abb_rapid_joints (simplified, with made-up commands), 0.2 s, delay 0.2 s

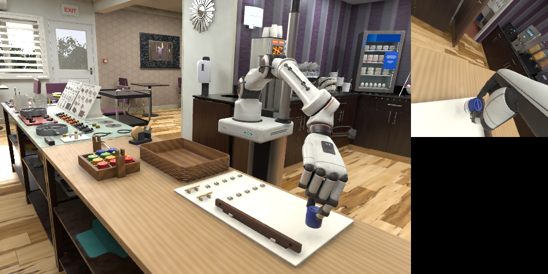R joints -53 64 46 -34 41 7, 614 665 883, 15 -15 -98, 69 73 0, 19, tips 22 39 177, 22 96 178, 9 61 95, -14 58 84, -30 58 76. Torso joints 545. Base. Camera 1314 938 1248, -68 -69 -25, -72 70 3
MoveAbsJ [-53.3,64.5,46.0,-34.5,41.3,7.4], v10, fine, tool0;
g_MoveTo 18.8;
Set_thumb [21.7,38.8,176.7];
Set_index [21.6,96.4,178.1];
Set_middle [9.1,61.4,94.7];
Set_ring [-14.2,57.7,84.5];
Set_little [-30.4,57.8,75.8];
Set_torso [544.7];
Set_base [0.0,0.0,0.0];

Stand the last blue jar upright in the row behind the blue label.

MoveAbsJ [-53.3,63.0,45.3,-33.9,43.9,5.1], v30, fine, tool0;
g_MoveTo 4.5;
Set_thumb [21.7,48.2,174.7];
Set_index [22.5,85.9,176.0];
Set_middle [9.2,63.7,89.3];
Set_ring [-14.9,60.4,79.4];
Set_little [-30.3,58.8,72.9];
Set_base [0.1,-0.1,0.0];
